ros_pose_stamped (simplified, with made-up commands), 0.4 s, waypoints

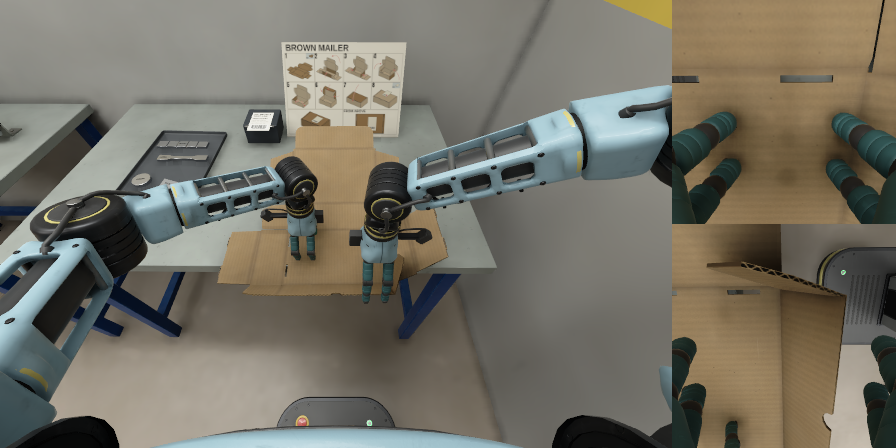R 393 -78 941, -1 0 -100, -100 0 1, 112, tips 18 -66 131, 19 66 131, -19 67 131, -19 -66 131. L 504 76 867, 0 0 -100, 100 0 0, 62, tips 19 39 131, 19 -39 131, -19 -39 131, -19 39 131. Base. Head 0 52. Camera 125 -1 1433, 61 0 -79, 0 -100 0
right_pose: {position: {x: 0.3928, y: -0.0781, z: 0.9408}, orientation: {x: 0.709, y: -0.705, z: -0.002, w: 0.002}}
right_gripper: {position: 0.1117}
right_thumb: {thumb_x: 0.0184, thumb_y: -0.0660, thumb_z: 0.1310}
right_index: {index_x: 0.0186, index_y: 0.0659, index_z: 0.1309}
right_middle: {middle_x: -0.0186, middle_y: 0.0666, middle_z: 0.1312}
right_ring: {ring_x: -0.0186, ring_y: -0.0660, ring_z: 0.1312}
left_pose: {position: {x: 0.5037, y: 0.0760, z: 0.8670}, orientation: {x: 0.708, y: 0.706, z: -0.001, w: 0.001}}
left_gripper: {position: 0.0623}
left_thumb: {thumb_x: 0.0186, thumb_y: 0.0392, thumb_z: 0.1309}
left_index: {index_x: 0.0186, index_y: -0.0393, index_z: 0.1310}
left_middle: {middle_x: -0.0186, middle_y: -0.0391, middle_z: 0.1310}
left_ring: {ring_x: -0.0186, ring_y: 0.0389, ring_z: 0.1310}
base: {forward: 0.0000, left: 0.0000, turn_left: 0.000}
head: {pan: -0.001, tilt: 0.909}

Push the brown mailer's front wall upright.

right_pose: {position: {x: 0.4054, y: -0.0772, z: 0.8950}, orientation: {x: 0.712, y: -0.702, z: -0.005, w: 0.001}}
right_thumb: {thumb_x: 0.0184, thumb_y: -0.0662, thumb_z: 0.1309}
right_index: {index_x: 0.0186, index_y: 0.0658, index_z: 0.1309}
right_ring: {ring_x: -0.0186, ring_y: -0.0661, ring_z: 0.1314}
left_pose: {position: {x: 0.5019, y: 0.0777, z: 0.8559}, orientation: {x: 0.703, y: 0.711, z: 0.000, w: -0.002}}
left_gripper: {position: 0.0627}
left_thumb: {thumb_x: 0.0186, thumb_y: 0.0383, thumb_z: 0.1312}
left_index: {index_x: 0.0186, index_y: -0.0403, index_z: 0.1320}
left_middle: {middle_x: -0.0186, middle_y: -0.0373, middle_z: 0.1311}
left_ring: {ring_x: -0.0186, ring_y: 0.0395, ring_z: 0.1311}
base: {forward: -0.0004, left: 0.0000, turn_left: 0.000}
